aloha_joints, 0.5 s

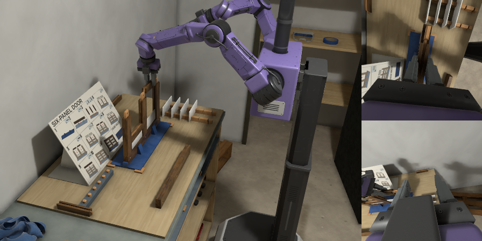R joints 140 54 75 127 -83 -90 103, 514 -158 1330, 87 0 -49, 0 -100 0, 60. L joints 137 -7 8 69 39 -77 116, 603 91 1134, 0 -27 -96, -100 -1 0, 21. Torso joints 832. Base. Camera -12 1736 1924, 24 -84 -49, -96 -29 3
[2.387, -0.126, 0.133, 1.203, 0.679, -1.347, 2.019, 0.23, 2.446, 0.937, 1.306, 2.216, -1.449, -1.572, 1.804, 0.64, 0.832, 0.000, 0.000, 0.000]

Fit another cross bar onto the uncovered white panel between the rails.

[2.367, -0.146, 0.129, 1.217, 0.666, -1.303, 2.004, 0.00, 2.445, 0.938, 1.306, 2.217, -1.449, -1.571, 1.804, 0.64, 0.832, 0.000, 0.000, 0.000]
